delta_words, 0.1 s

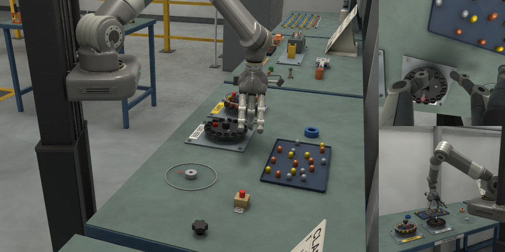R 209 567 1330, -1 100 -5, -14 -5 -99, 38, tips 0 -32 176, 30 124 157, 0 29 178, -30 125 157. Base. Camera 666, 0 41 91, 100 0 0

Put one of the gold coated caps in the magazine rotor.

R right 16 down 2 near 13 ccw 9 tipright 1t500499500i500500501m500500500
